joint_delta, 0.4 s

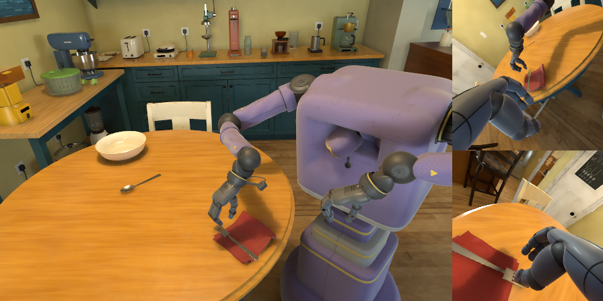R joints 71 39 -73 106 31 -84 75, 581 -192 77, 4 -1 -100, 98 -21 5, 29, tips 17 18 106, 26 62 107, 7 62 107. L joints 120 45 -113 125 83 -40 22, 440 100 175, 0 1 -100, -48 88 0, 28, tips 17 -18 105, 26 -62 106, 7 -62 106. Torso joints 270. Camera 1027 314 699, -59 -64 -49, -72 69 -4

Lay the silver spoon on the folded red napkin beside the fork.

R483624543503522480558499t500501500i500500500m500500500 L500500500499500500500499t500500500m500500500
